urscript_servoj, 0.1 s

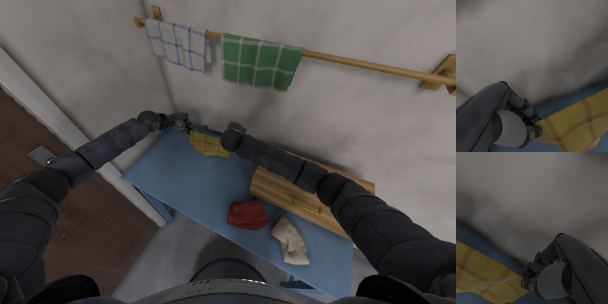R joints 49 13 -67 86 2 -77 85, 629 -4 164, 26 13 -96, 93 -29 21, 0, tips 15 36 126, 20 49 125, 4 48 125, -13 47 122, -27 49 110. L joints 54 39 -65 76 57 -35 23, 682 175 162, 13 -25 -96, -94 27 -20, 0, tips 15 -37 125, 22 -50 125, 4 -49 126, -13 -47 122, -28 -49 109. Torso joints 775. Base. Head 0 52. Camera 126 1 719, 61 0 -79, 0 -100 0
servoj([0.8505, 0.2224, -1.1745, 1.4955, 0.0328, -1.3485, 1.4896]) # right
rq_move(255) # right
set_thumb([0.015, 0.036, 0.126]) # right
set_index([0.020, 0.049, 0.125]) # right
set_middle([0.004, 0.048, 0.125]) # right
set_ring([-0.013, 0.047, 0.122]) # right
set_little([-0.027, 0.049, 0.110]) # right
servoj([0.9449, 0.6724, -1.1325, 1.3288, 0.9971, -0.6091, 0.4008]) # left
rq_move(255) # left
set_thumb([0.015, -0.037, 0.125]) # left
set_index([0.022, -0.050, 0.125]) # left
set_middle([0.004, -0.049, 0.126]) # left
set_ring([-0.013, -0.047, 0.122]) # left
set_little([-0.028, -0.049, 0.109]) # left
set_torso([0.775])
set_base([0.000, 0.000, 0.0000])
set_head([-0.0001, 0.9092])

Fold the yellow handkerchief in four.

servoj([0.8483, 0.2061, -1.1724, 1.4851, 0.0181, -1.3763, 1.5070]) # right
set_thumb([0.017, 0.056, 0.119]) # right
set_index([0.020, 0.040, 0.121]) # right
set_middle([0.005, 0.044, 0.123]) # right
servoj([0.9791, 0.6584, -1.1616, 1.2608, 1.1330, -0.5790, 0.2446]) # left
set_thumb([0.017, -0.058, 0.117]) # left
set_index([0.020, -0.038, 0.120]) # left
set_middle([0.005, -0.042, 0.122]) # left
set_ring([-0.013, -0.048, 0.122]) # left
set_base([0.000, 0.000, 0.0003])
